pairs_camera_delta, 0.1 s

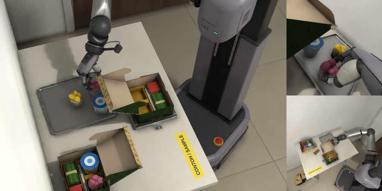R -170 -36 1567, 21 77 61, -76 52 -39, 20, tips 13 16 104, 13 59 105, 5 37 57, -8 34 51. Base. Camera 1311, 4 -57 -82

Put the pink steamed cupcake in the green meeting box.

position x=+0 y=-1 z=-1 rotation rx=+0.0 ry=+0.2 rz=+0.2 grip=-4 thumb thumb_x=+0 thumb_y=+2 thumb_z=+0 index index_x=+0 index_y=-3 index_z=-1 middle middle_x=+0 middle_y=-1 middle_z=+1 ring ring_x=+0 ring_y=+0 ring_z=+2 | base forward=+0 left=+0 turn_left=+0.0
